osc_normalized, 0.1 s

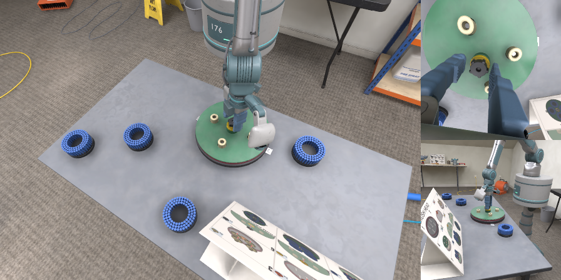R 492 261 83, 1 0 -100, 51 86 0, 49. Base. Camera 871 437 694, -41 -31 -86, -54 84 -5

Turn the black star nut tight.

[-0.028, 0.005, 0.000, -0.003, -0.001, 0.335, -0.08, 0.000, 0.000, 0.000]
